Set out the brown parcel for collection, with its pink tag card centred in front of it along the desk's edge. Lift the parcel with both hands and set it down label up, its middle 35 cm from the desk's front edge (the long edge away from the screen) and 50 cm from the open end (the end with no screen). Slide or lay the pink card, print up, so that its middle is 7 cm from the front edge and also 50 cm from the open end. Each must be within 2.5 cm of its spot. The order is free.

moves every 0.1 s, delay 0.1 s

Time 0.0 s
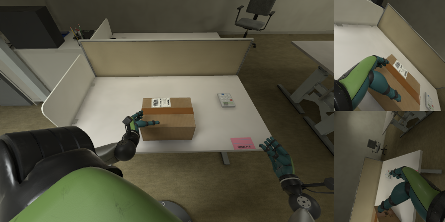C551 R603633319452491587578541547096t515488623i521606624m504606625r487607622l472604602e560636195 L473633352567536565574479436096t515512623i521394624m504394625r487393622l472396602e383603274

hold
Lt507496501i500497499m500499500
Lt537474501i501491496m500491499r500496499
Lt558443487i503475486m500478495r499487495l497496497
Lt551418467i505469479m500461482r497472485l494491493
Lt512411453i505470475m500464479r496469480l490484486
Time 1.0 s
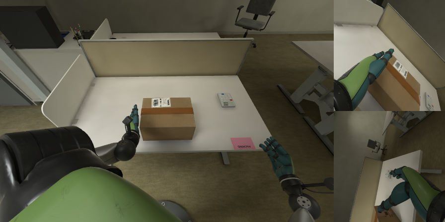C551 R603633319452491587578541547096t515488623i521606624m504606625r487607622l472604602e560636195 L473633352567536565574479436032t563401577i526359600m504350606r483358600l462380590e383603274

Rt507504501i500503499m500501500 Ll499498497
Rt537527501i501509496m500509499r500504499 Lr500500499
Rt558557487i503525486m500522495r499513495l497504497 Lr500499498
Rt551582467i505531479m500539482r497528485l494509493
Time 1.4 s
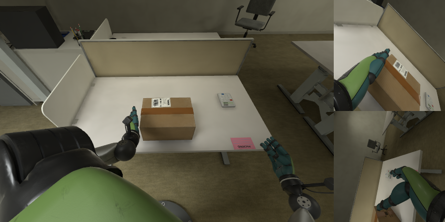C551 R603633319452491587578541547096t526494625i521608623m504609625r487607621l472604602e560636195 L473633352567536565574479436029t556396575i526359601m504347602r483355598l461379588e383603274

Rt512589453i505530475m500536479r495531480l490516486 Lr500499498
Rt487563463l491516485
Rt479533481i501506493m501510491r498511489l493513486
Rt487511495i500503496r499505495l497506493
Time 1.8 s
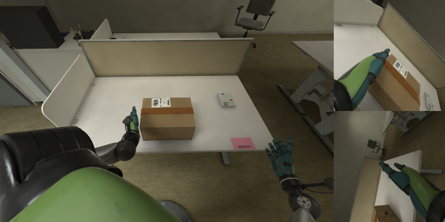C551 R603633319452491587578541547035t567596578i526641600m504651604r483641602l463618591e560636195 L473633352567536565574479436028t556396575i526359601m504347602r483358601l461379588e383603274

Rt492505498r500503497l498504495
R497501503500499500500l499502497 L498501501500501499500
R491502508499497501500t497502499e506499503 L495502502499502498500
R482503517499493501500l499502497e515496504 L489505503497503497500
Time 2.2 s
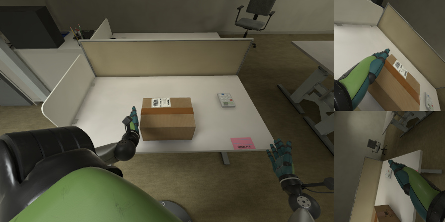C551 R602633320451491587577542548029t556603575i526641601m505654602r482645598l460621587e561636195 L473633352568536564573478435028t556396575i526359601m504347602r483358601l461379588e381601274

R473505525498490501500t501500499e515496512 L483508505496505495500
R465505529498488502500 L481509506496507494500
R461504530497486502500e514495522 L481508506495508494500
R460504529497485501500t499500500e518493522 L485507505495508493500
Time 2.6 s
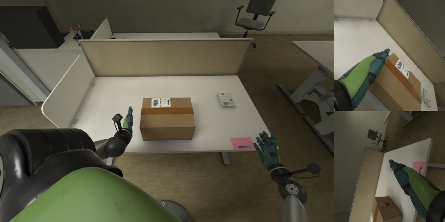C551 R589635331438491578567545559029t557603574i526641601m505654602r482645598l460621588e567634203 L466637354576534556565469431028t556396575i526359601m504347602r483358601l461379588e374588275

R459505528497485500500e515492525 L490508506495507493500
R457504526496485499500e516491525 L494507506495507493500
R456504524496484498500e516489527 L497506506495508493500
R456505521496483498500e517487528 L497506505495508493500
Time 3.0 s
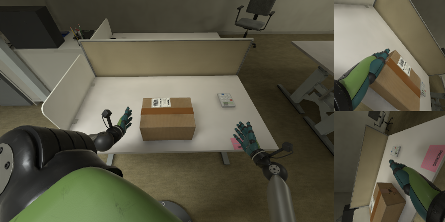C551 R569637342421495562552548570029t556604574i526641601m505654602r482645598l460621587e574630214 L463639356585529544552456427028t556396575i526359601m504347602r483358601l461379588e371581275

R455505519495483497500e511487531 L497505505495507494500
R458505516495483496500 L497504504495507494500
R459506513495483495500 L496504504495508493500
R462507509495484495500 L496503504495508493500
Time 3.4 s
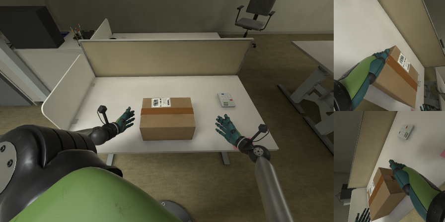C551 R551640349409501542537551578029t556604574i526641601m505654602r482645598l460621587e576626225 L462641358592523533540447425028t556396575i526359601m504347602r483358601l461379588e370579276

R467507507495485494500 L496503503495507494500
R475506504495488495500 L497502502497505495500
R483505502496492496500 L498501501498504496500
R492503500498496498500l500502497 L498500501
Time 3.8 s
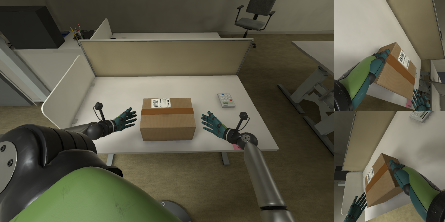C551 R536643351402512519522556580029t556604574i526641600m505654602r482645598l460621587e574621237 L460642359597515521526438426028t556396575i526359601m504347602r483358601l461379588e370579276

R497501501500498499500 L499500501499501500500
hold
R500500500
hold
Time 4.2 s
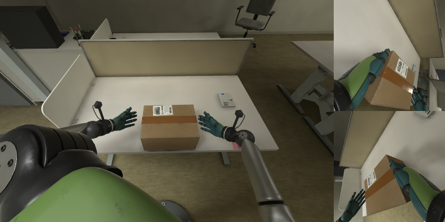C551 R534644351402513516521556580029t556604574i526641600m505654602r482645598l460621587e574621238 L460642359597514519524437426028t556396575i526359601m504347602r483358601l461379588e370578277

R501501497 L502501496501500500500
R502503492 L506503491502500500500
R500505485 L510506483503499500500
R497506479 L516510475505499500500
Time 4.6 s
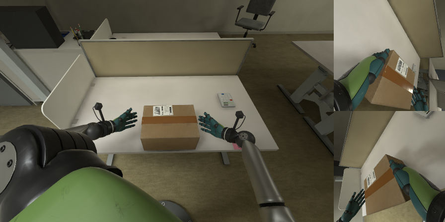C551 R535645349402513516521556580029t556604574i526641600m505654602r482645598l460621587e575622234 L462643356597514519524439425028t556396575i526359601m504347602r483358601l461379588e371582273

R493505479 L519509475505499500500
R488503484500499500500 L520506481504500500500e508517487
R485502491 L518504490e505510500
R485501496 L515502496e503505508
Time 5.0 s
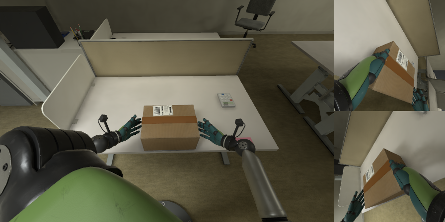C551 R531647341402513516520556580029t556604574i526641600m505654602r482645598l460621587e574626228 L470647347597513521525444421029t556396575i526359600m504347602r483358601l461379588e375591266

R486500499m499500500 L514500498r499498497e501503512
R485500500i500500499m499498502r500500499 L515500500i500499498r498499498e502504514
R484500499i500497503m499496504 L515500500r497500499e503505512
R484501499i500496504m499495506r500498503 L514499499i499503503m499504505r497501500l500498498e503506508
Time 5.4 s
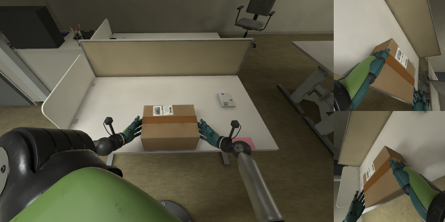C550 R528647341403515519524555580033t556604574i526646594m505658597r482647594l460622587e574627226 L473647347596516525529445422032t556396575i528355595m505343598r484353596l461379588e375590270

R485501499i500496504m499495506r500498503l500501498 L513499499i498504503m499505506r496504503l500498498e504507504
Ri500496504r500497504 Li498504503r496505504l499498498e504508501
Ri501495504m499494507l499501498 Li498504503m499506507r496505504l499499498
Ri501496503m499494507r500496505l499502497 Li498505503m498507508r495505504l499498497
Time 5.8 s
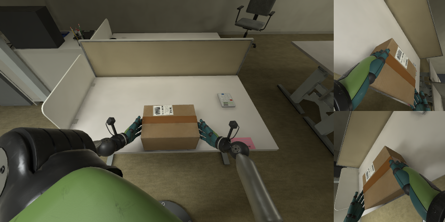C550 R527647341404517521526554580033t556604574i526646594m504657597r482647595l461622587e573627226 L474647347595517526531446422033t556396575i527354594m505343597r484353595l460377586e374590272

Rm499493508r500496505 Li498504503m498508509r495505503l500499498
R487498499i501497501r500495505 L510497499i499503501r495503501l500499499
R487495499i501497502m499493509r500495505l499502496 L510494499i499505503r495502500l500499499
R488489499i501496504m500492510r500495505l500502496 L510488499i499504504r496503502
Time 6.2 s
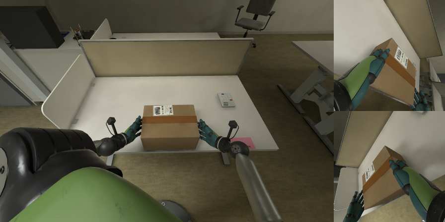C551 R527647341404518520526555579033t556604574i527646592m504657596r482647595l460622586e574627226 L474647347595517525531446422034t556396575i527353591m504342595r482352592l460377585e374589273

R488482499i501496505r501494505l500502496 L509481499i500505506m500510512l501499499
R490475502501496505500i501495506m502489512l500503495 L511476504500506495500i501505507m501511514r498505505l501500500
R492472507501497505500i501495506m503488513r503495504l500500499 L513473510501507496500i501506508m502512515r499505506l501501500
R493472511501498504500i501495507m503488514r503496503l500501498 L514471515501508496500i502506509m503513516r500505507l501501500
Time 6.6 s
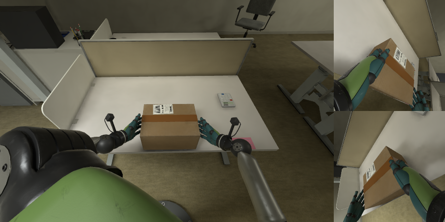C551 R527640342404517521527556579033t556604574i527645592m502657597r480647594l460623585e576625227 L475640348596517524529445422035t556396575i525353590m501341594r479352590l460375583e372582280

R494472513501498504500i501495507r504496504 L516471519501509496500i502507509m504514516r501505508l501502500
R494476511502498504500m504487514r504495505l500501498 L516475518500509495500i502507509m504515517r501506508l501502501
R492483508502497504500i501494507m504484516r504494506 L514482512500508495500i502509510m505516518r501506508l500502503
R489488504i501494508m505484517r503494507l499501498 L512487505i502509510m504517518r501506508l500499501
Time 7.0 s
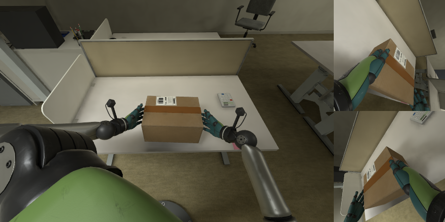C551 R530631347405517526531556577033t556604574i527646593m502657597r482646594l461622587e577623231 L478631356597517520525444421034t556396575i526354592m502342596r481352592l461378584e371573293

Ri501494508r503494507 L511491500501506496500i501509510m504518519r501506508l499500501
Ri500494508m505484516r503494507l499502497 Li501509511m504518518
Ri500492509m505483517r503494507l499502496 Lm504519519r500506508
Ri500492509m505483517r503494508l499502496 Li501507508m504520519r500507508
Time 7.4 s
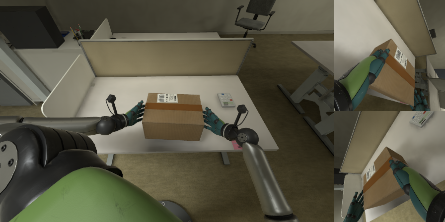C551 R531629348405517527532555577032t556604574i528645595m503656599r482645595l460621587e577623231 L478630358597517520526444421032t556396575i527355595m504344598r482353595l460378585e371571294

Rm505482517 Li500508509m504521519r500508509
R486496503501494505500i499492509m505481518r503493509l500502497 L513495501501507495500
R488497507501495505500r502493508 L516495508501509495500i500508509m503522519r500508508
R491497515502497505500m505481518 L520495519500511495500i500507508m503522519r500507508
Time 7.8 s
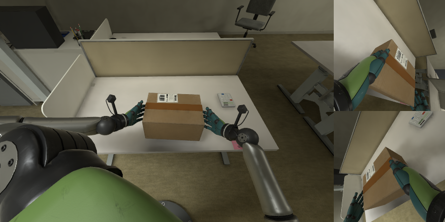C551 R531629349406517529534556576031t556604574i528644596m504655600r483645597l460622587e577623232 L478630359597517520526445421031t556396575i528356597m504345600r482355597l460378585e372571296

R493497522502499505500i498492508m505481518 L524496530500513495500i500507507r500507508e515503534
R493498527502499505500m505480518 L526496536500514494500i499506506e518504537
R493498527501499505500 L527496535500514495500m503522519r500506506e520508533
R492497526502500505500m505481517 L526496533500514496500i499507507r500506506e519515525
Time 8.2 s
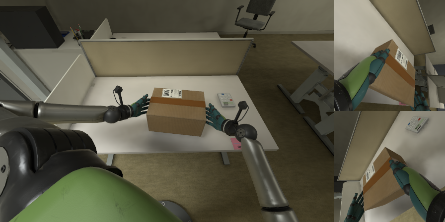C551 R536630358409517537540555573031t556604574i527643597m504655601r483645597l461621587e575620238 L483631374598516511518445419030t556396575i528357597m504346601r482355597l460378585e379568313

R491497524502499505500m505480517 L525495531500514495500m503523519
R490496524502499505500i498493507m505480518e492489523 L525495530500514495500i499507507r500507507
R491496526502499505500e498484524 L526496531499514495500e522536512
R492497529502500504500m505480518r502494506e500480527 L529496534499515495500m503523519e528547510
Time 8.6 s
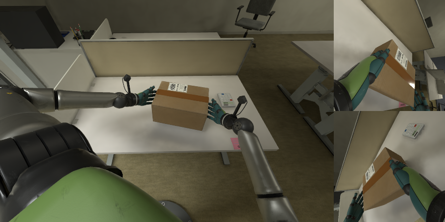C551 R540631368413517546547556569030t556604574i527643597m504654601r483644598l461621587e574618243 L488631388599517502511445417030t556396575i527357597m504346601r482355597l460378585e385571320

R492497531503501504500m505479518e499477529 L531499537499515496500m503523519e536553512
R493496532503501505500r501495506e497475530 L533499538499515496500m503523519
R493497531502501505500e493475531 L533501536498515495500i498505505
R491501529502501504500m506479517r502496505e487476530 L532505532498514495500m503523520
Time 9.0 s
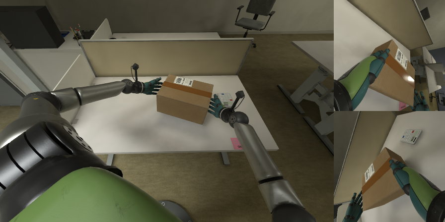C551 R545633382419517557555556562030t556604574i527643597m504654602r482644599l461621587e576606256 L496631409598517488499445416029t556396575i527358598m504347601r482356598l460378585e402589329

R489507525503499503500i498494506e480481527 L529512524498512495500
R487511519503498504500r502498502e474488523 L525518514498511495500
R485513512503497505500e472494518 L521521504498510495500r501506506
R482512505m506479518e473498513 L518519497i499504504r501505506
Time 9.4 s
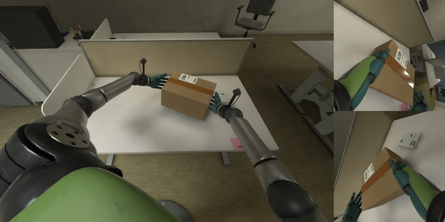C551 R549640392424517563560555558030t556604574i527643597m504653602r482644599l461622587e569599265 L501639421596518480493445417029t556396575i527358598m504346602r482356598l460378585e420598335

R480509501503494503500i498494507r502496503e476500509 L516516492
R480505500r502497503e480500507 L514513490
R480500500r502496504 L513508490r501505505
R480497499m506479518 L514504491r501506506
